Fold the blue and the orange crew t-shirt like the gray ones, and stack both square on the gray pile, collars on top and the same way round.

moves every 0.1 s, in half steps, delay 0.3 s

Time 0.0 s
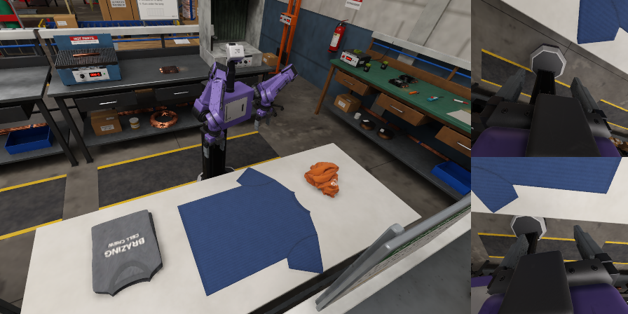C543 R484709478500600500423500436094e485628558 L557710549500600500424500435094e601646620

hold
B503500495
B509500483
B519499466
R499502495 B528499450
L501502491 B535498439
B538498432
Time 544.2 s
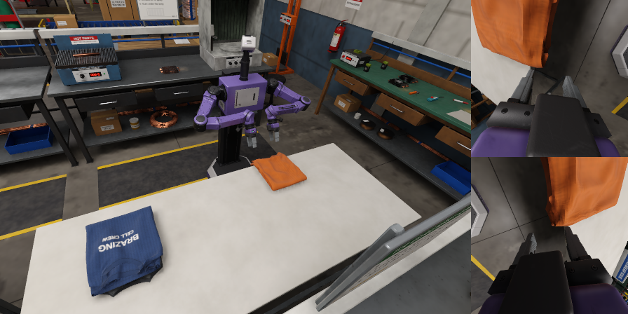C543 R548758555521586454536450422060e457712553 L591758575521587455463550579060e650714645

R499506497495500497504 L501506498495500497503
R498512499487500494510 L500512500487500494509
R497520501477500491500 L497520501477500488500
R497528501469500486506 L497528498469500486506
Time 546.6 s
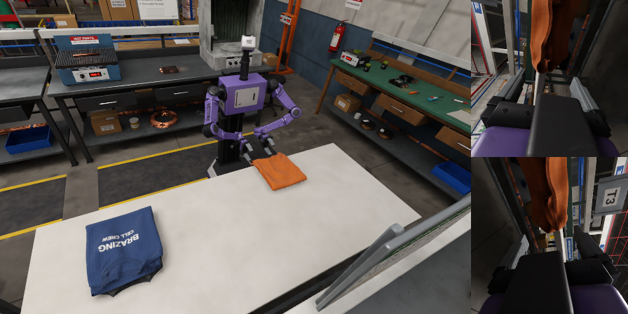C543 R547781555542510410504401491094e473729557 L590781575542511410496599510092e639736646

hold
R498506499497500498500 L501506498495500497500
R498514496489500495500 L503514499489500495500
R498524496482500491500 L504524498482500491500
R499532495474500489500 L507532497474500489500
R501534491469498486500 L508534495469500486500
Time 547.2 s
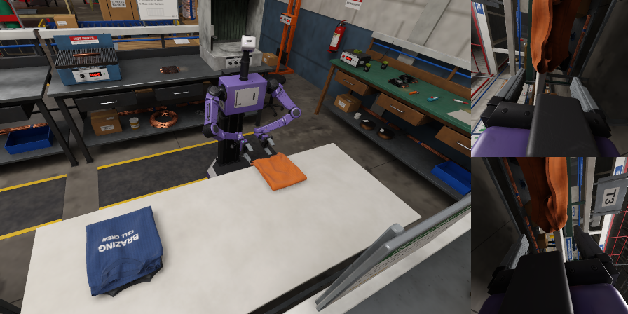C543 R547781555542509410504400492094e473729557 L590781575542509410496600508092e639736645

R500532488467498485500 L509532494467500485500
R501526487465498484500 L508528491467500485500
R502522485467500485500 L509524489467500485500
R505518484467500485500 L510518487467500485500
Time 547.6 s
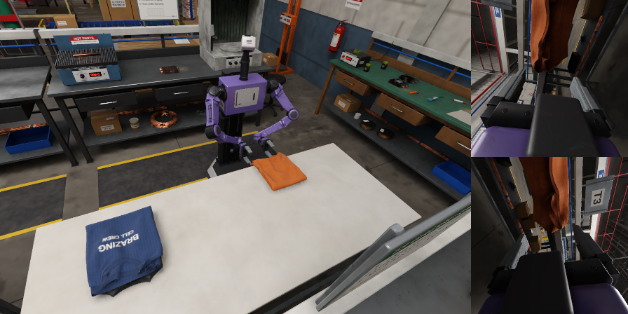C543 R547786554542494409498400505094e477733560 L591786574542494409502600495092e635740645

R505514484467500485500 L509512485467500485500
R506508483472500488500 L510508483471500487500
R509504482477500491500 L510504480478500489500
R509498477485500493500 L511498478485500493500
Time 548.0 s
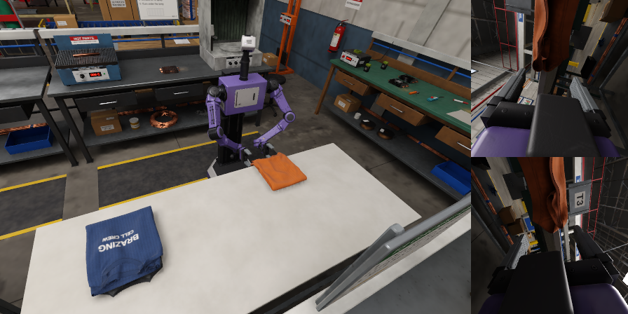C543 R547789551541475412489403523094e481739565 L593789573541475412511597477092e629746644

R513494475e523494500 L511494474
R513490471495500497500e529484492 L513490471495500497500
R515486467e533476488 L515486467497500498500
R517482464497500498500e533472485 L517482464497500498500e503480469
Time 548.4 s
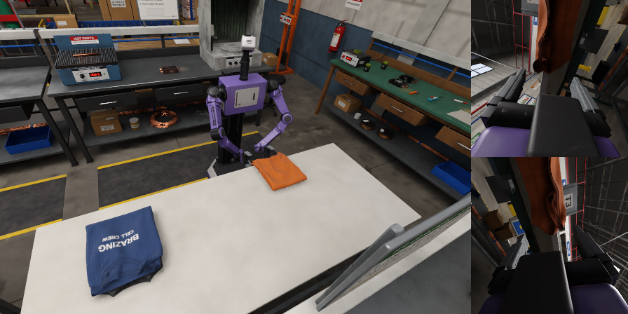C543 R548790548539462416484407534094e484743568 L594790570539462416516593466092e624749643

R517478461497500498500e528470484 L518478462497500498500e502470459
R519472458 L519472458e502462450
R519468458496500500500 L519468458497500498500e502458447
R518470462 L518468462e501458452
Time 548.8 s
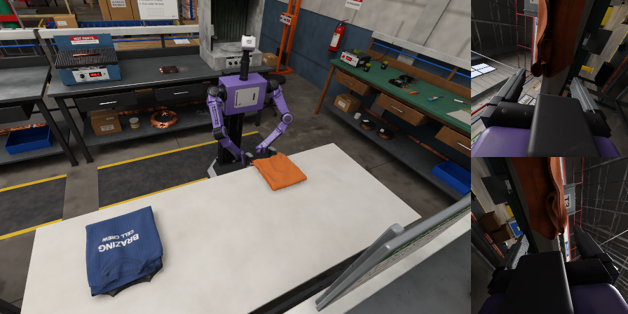C543 R551788543539460417483408536094e489740567 L597788565539460417517592464092e624748640

R514474469 L516474470e502464459
R510482480 L510482480
hold
hold
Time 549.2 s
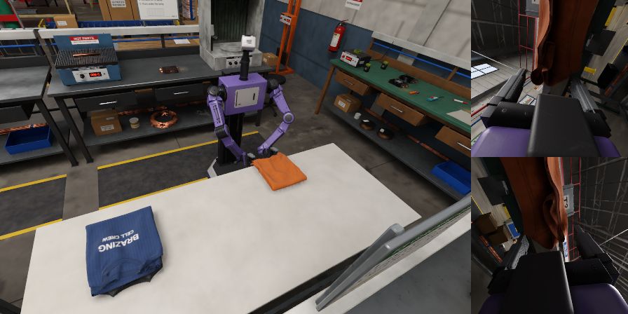C543 R554783537539458418482409538094e492735564 L599783558538458417518591462092e624742632

L501498498
hold
hold
hold
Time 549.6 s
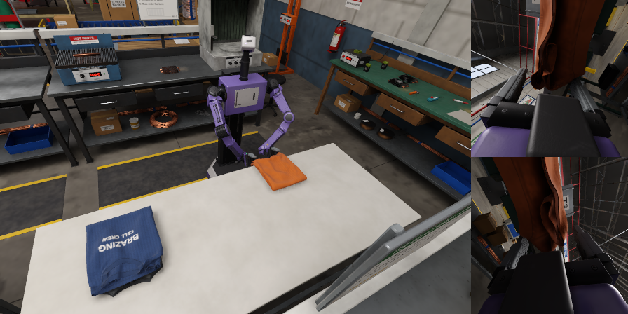C543 R555781535539458418483409538094e493733563 L600781557538458418518591462092e624739629

R497496505 L497496505
R494492510 L494492510
R492488516503500499500 L492488516502500501500
R491484518503500499497 L490484520503500502500
R491480518504500500500 L491480518
R493478515503500502493 L493478515503500502493
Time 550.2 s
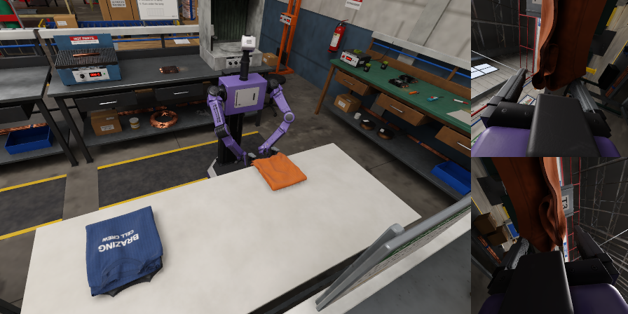C543 R554781536539458418483409538094e493733563 L600781557538458417518591462092e624738629

R497476510507500504500 L497478510507500504500
R501476503510500506493 L498476503511500505487
R503474495515500507500 L500476496515500507500
R506476490518500509494 L505474489516500508494
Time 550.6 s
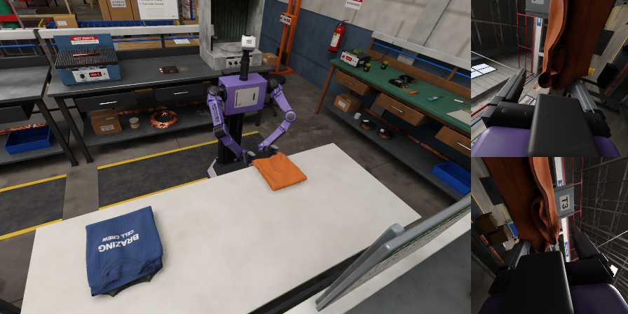C543 R553778539539460417483408536085e490731561 L599778560539460417517592464085e627737630

R508476486521500508500 L505478484520500510500
R509480485523500509494 L506480483522500511495
R510484483522500511500 L507484481523500512500
R511486481523500512495 L505486480523500512494e523464500
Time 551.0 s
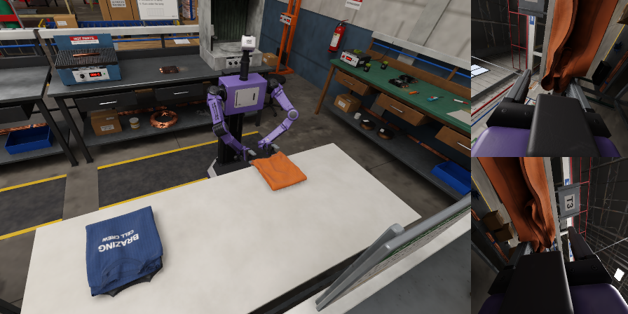C543 R553774538540468414487405529072e490725558 L599774559540468414513595471072e631733630

R512488479523500512500 L505488477524500510500e535506550
R511490478523500512497 L507488476524500510497e538532579
R511492481520500510500 L510492480520500510500e532538578
R509494485516500508500 L512492484516500508500e523522554
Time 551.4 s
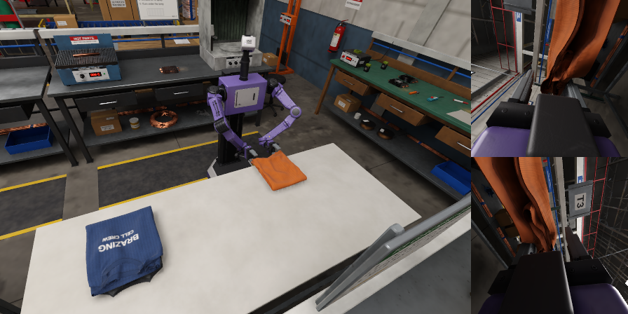C543 R555772535542481411492402517061e492716555 L600772556541481411508598483061e634726628

R506498490511502505500 Le513510529
hold
hold
hold
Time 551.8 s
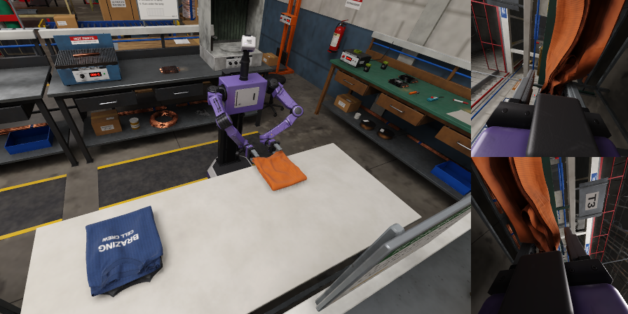C543 R557771533542493410497400507058e495706553 L601771553542493410503600494058e639730638

L500500500
hold
hold
hold
hold
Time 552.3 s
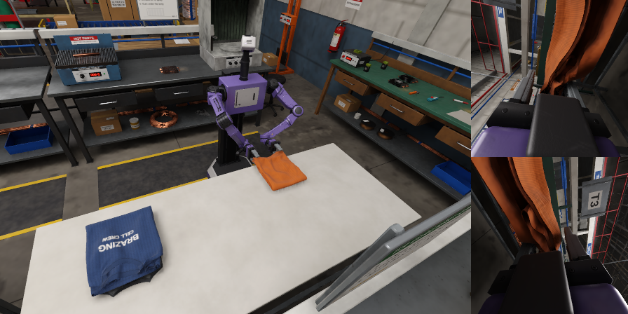C543 R557771532542495409498400505058e495705553 L601770553542495410502600495058e640731640

hold
R498498503 L498500503
R495498509498500499500 L498500508498500499500
R492498514497500498500 L493498515497500498500
R490496520494500499500 L492496521495500497500
R488496523492500498500 L490496524492500498500
R487494525492500498500 L489496526492500498500
R486494527491500495500 L488496528490500497500
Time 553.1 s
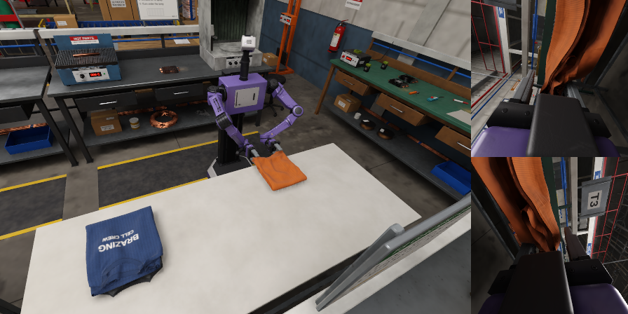C543 R556770533542494409497400505058e495705553 L601771554542494410503600495058e640731640

R485494528491500495500 L487494529491500495500
R485494528491500495500 L487494529491500495500
R486494527490500497500 L488492528490500497500
R490490520489498495500 L490490520489500495500
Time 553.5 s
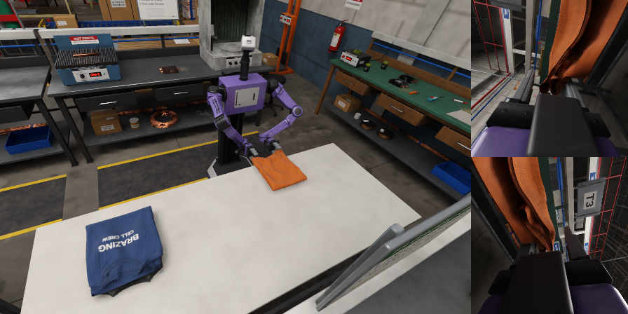C543 R555770537542490410496400509058e492709553 L599770557542490410504600491058e640732642

R497488510489500495500 L495488511489500495500
R502488497490500497500 L502488497
R506490487 L506490487495500497500
R509494482 L508494479
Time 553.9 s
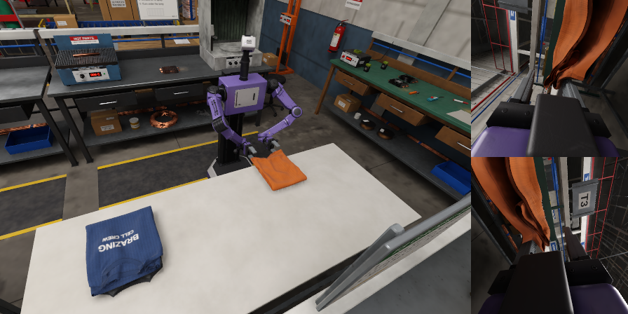C543 R552769541541485410494401514058e489714553 L597769562542485410506599486058e639734643

R511498478500500500500 L509498477500500500500
R512500477502500501500 L512500477503500502500
R511502474504500500497 L512502477
R511504474506500501497 L513504475505500503500
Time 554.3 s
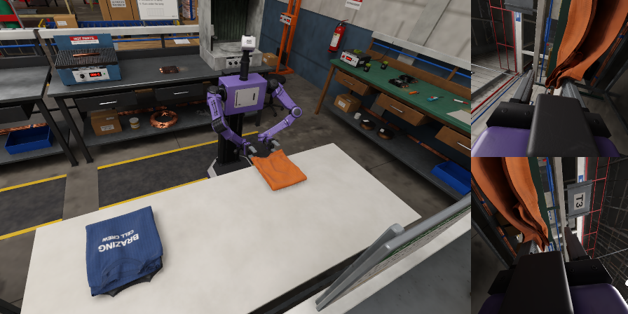C543 R553767540541481411492402518058e489714553 L598767561541481411508598483058e639734643

R512504472 L512504472
R512506477503500502500 L511506474503500502500
R510504480503500502500 L510506480
R506504487 L506504487
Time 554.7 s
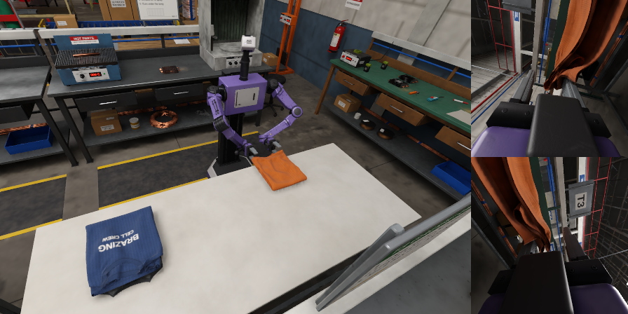C543 R555767536541482411492402516055e491711553 L600767557542482411507598484058e639733641

hold
hold
R501500498
hold
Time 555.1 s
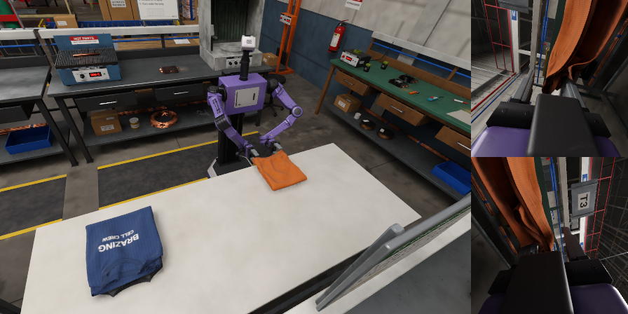C543 R556768533541484410493401514055e494709553 L601768554542484411506599485058e639732639

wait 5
R499504502503500502493 L500504500504500500490
R498508503507500504484 L499508502508500502481
R498510503510500503500 L500510504511500505500
R499512506511500505491 L499512506511500505490
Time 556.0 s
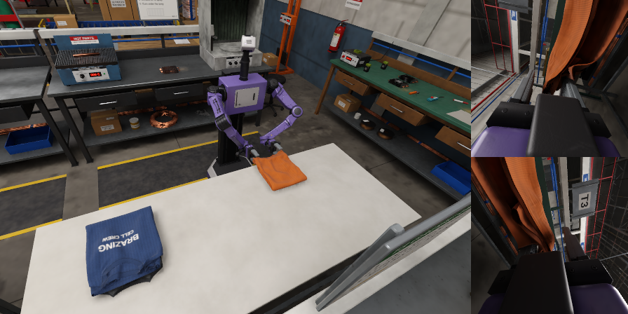C543 R556768532541485410493401514055e494708553 L601768553542484410506599485058e639732639

R497514505511500505500 L497514505513500506491
R497514505512500507490 L497514505513500506492e504500509
R498514503512500507500 L498514503513500506500
R499514502511500505493 L499514502510500506492
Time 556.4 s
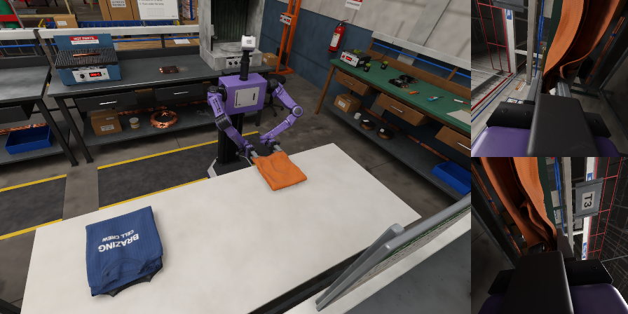C543 R556770533542489410495401510030e494707553 L601770554542489410505599490029e639731639

R501514503510500503500 L499514502509500505500
R501514503508500502493 L499514502507500504494
R499512502505500503493 L499512502505500503494
R500508500503500502495 Le502508508
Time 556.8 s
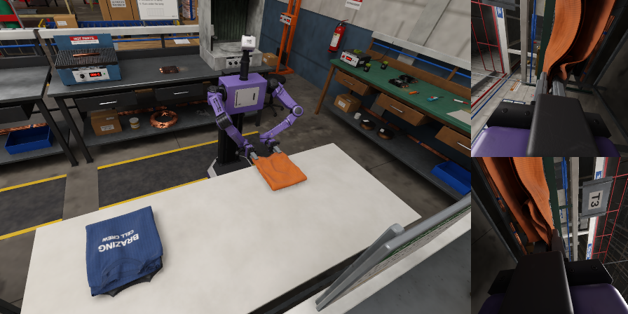C543 R556772533542496409498400504014e495705553 L601772554542496409502600497013e640731640

R500506500502500501495
R500504500502500501495
hold
R500500500 L500502500
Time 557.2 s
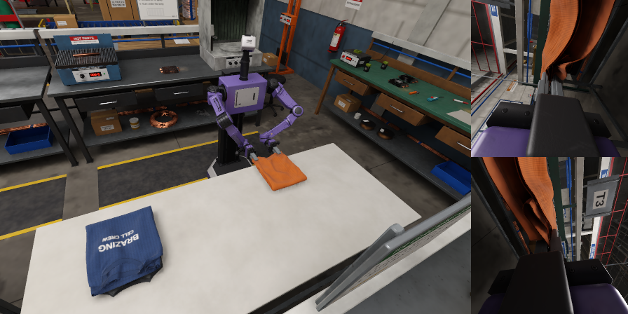C543 R556774534542499409500400500010e496705553 L601774554542500409500600500008e640731641

hold
hold
hold
hold
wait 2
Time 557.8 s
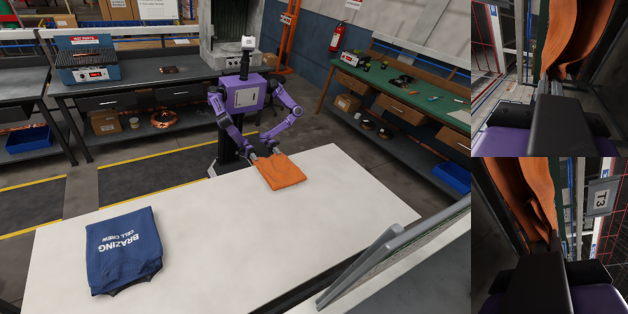C543 R556774534542500409500400500010e496705553 L601774555542500409500600500008e640732641

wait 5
R501492498503500502500 L501492498506500501500
R502480497510500503500 L502480497511500505500
R501464494518500509500 L503464495518500509500
R501452494526500511500 L504452493526500511500
R502442492529500513500 L504442493529500513500
R504438493533500515500 L504438493531500514500
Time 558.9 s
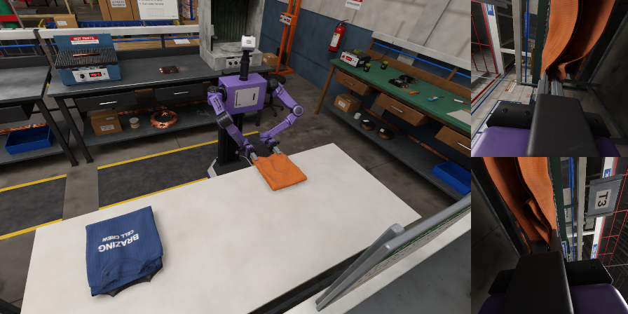C543 R556773533542503409501400497010e496703553 L601773554542503409499600503008e641731641

R505436491533500515500 L502434492531500514500
R505434491533500515500 L503434490533500515500
R503432490533500515500 L505432489533500515500
R505432489533500515500 L505430489533500515500
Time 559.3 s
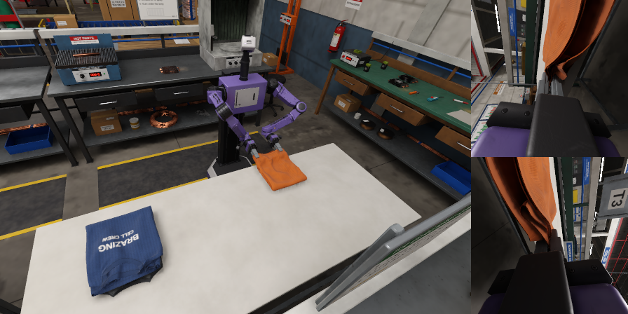C543 R556764532541519411508402482010e495687553 L602764553542520411492598518008e645724643

R506428487533500515500 L505428489533500515500
R507428488533498515500 L506428487533502515500
R508426486533498515500 L507426485533502515500
R509424485533498515500 L508426484533500515500
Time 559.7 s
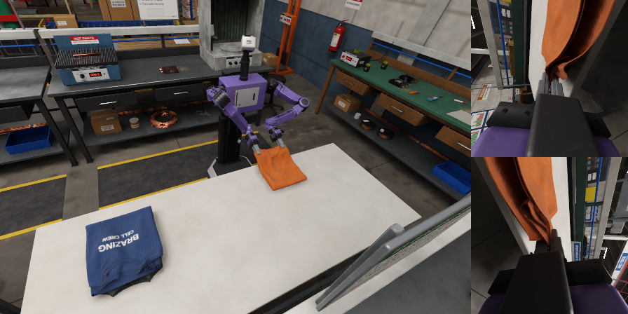C543 R557753530538540416517408464009e488665557 L603753551539540417483592536008e649714643

R509424485533500515500e447432540 L508424484533500515500
R509422485534500514500e453442539 L506424483533500515500
R508424486534500514500e458450535 L507424485533500515500
R508422486534500514500e464458532 L506424487533500515500
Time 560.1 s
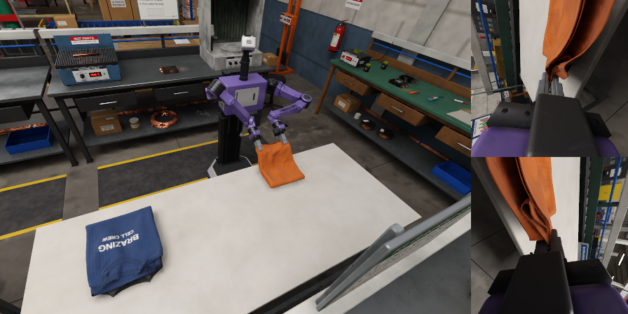C543 R558743528535554424523416451009e481655562 L604743549536555424477584550008e650708642

R507424488533498515500 L505426489533500515500
R506424490533498515500 L503426490532500517500
R505426491534498514500 L503428490532500517500
R504428493534500514500 L502428492533500515500
